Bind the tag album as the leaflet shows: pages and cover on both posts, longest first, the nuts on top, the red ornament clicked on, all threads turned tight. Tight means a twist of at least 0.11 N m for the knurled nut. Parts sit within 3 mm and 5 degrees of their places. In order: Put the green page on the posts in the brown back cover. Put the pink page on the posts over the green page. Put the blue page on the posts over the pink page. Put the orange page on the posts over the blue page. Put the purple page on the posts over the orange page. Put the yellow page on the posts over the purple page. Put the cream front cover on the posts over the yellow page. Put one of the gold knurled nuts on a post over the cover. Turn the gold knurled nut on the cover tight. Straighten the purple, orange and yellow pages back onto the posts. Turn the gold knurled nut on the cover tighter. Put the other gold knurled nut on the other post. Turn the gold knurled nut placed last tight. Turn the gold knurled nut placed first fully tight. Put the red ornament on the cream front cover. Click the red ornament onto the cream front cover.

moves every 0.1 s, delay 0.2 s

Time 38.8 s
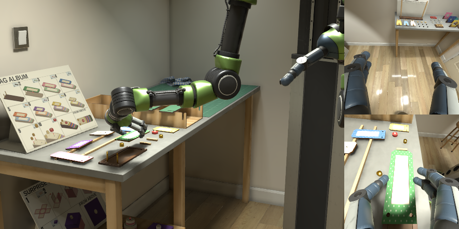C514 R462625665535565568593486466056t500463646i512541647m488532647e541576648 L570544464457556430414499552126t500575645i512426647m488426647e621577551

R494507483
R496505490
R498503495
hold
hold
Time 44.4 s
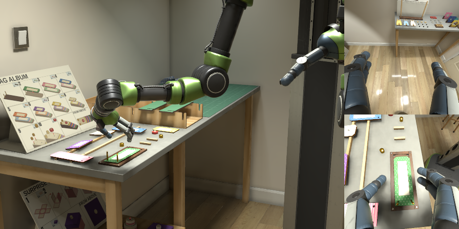C514 R453621647531580552590493457066t500458646i512541647m488541647e531573642 L570544464457556430414499552126t500575645i512426647m488426647e621577551

R489480502473527524500
R489483502473528523500
R489485502472529523500
R490488502472530522500
R490489502471531521500
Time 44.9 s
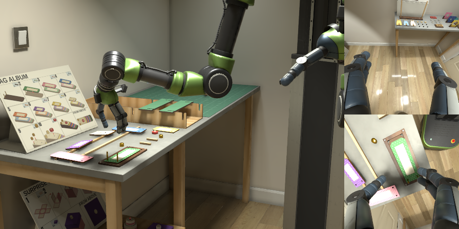C514 R448613647512599510569499428066t500458646i512541647m488541647e535575648 L570544464457556430414499552126t500575645i512426647m488426647e621577551

R490491502471532520500
R489492502470533520500
R489494501469534519500
R489495501468535518500
R489497500467537517500
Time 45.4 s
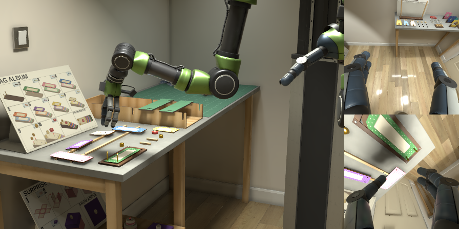C514 R442609646479594472535481408066t500458646i512541647m488541647e542577652 L570544464457556430414499552126t500575645i512426647m488426647e621577551

R490498500466539516500
R489499500465541515500
R488499499464542515500
R488501499462543513500
R488502498461544512500
